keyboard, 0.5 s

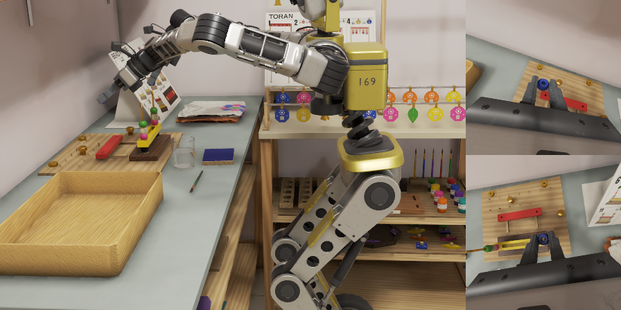R -269 387 1988, -52 85 1, 1 0 100, 21. L -381 389 1769, -79 62 -2, -2 0 100, 22. Base. Camera 591, -1 31 95, 100 4 0

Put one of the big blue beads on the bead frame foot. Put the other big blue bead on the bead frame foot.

R> a19 r1 s25 e4 x21 L> d70 r2 w14 q8 x22
